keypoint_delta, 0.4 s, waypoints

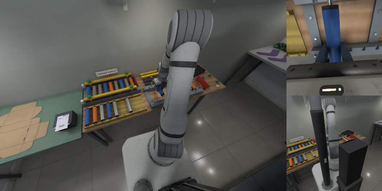R 138 617 540, -1 100 0, 94 1 33, 31. Base. Camera 740, 0 79 61, 100 0 0

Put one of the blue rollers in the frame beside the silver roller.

R642501558512500505493499498
